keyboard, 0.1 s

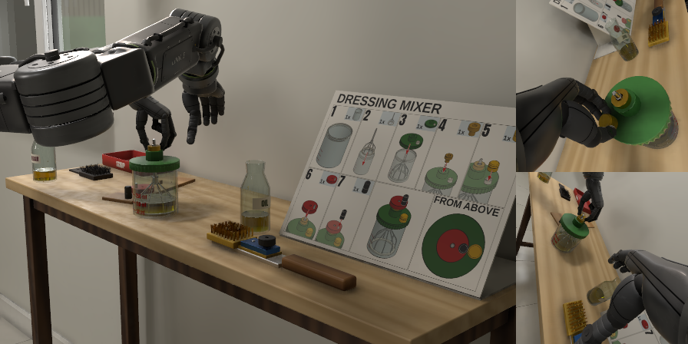R -103 184 1166, 1 100 10, 5 -10 99, 81, tips 13 -25 94, 17 104 95, 3 104 96, -11 105 93, -24 99 76. L -217 258 1458, 0 100 -1, -99 0 15, 16, tips 13 -25 104, 20 -53 105, 5 -54 105, -9 -36 47, -18 -35 43. Base. Camera 394, 0 21 98, 100 -1 0

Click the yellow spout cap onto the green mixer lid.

L> x15
